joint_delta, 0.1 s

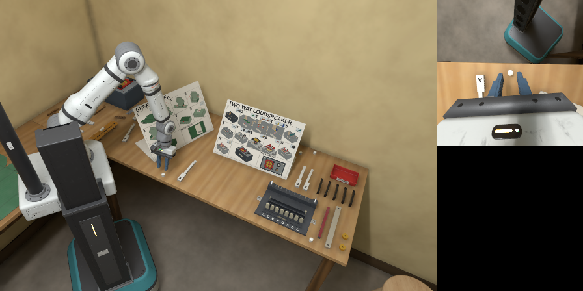R joints 93 43 126 -26 24 159, -2 -368 867, -17 19 -97, 74 68 0, 30. Torso joints 599. Base. Camera -1058 -98 2012, 64 -35 -68, -44 -90 5

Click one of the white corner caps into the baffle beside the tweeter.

R501545487463471538500 B500500500
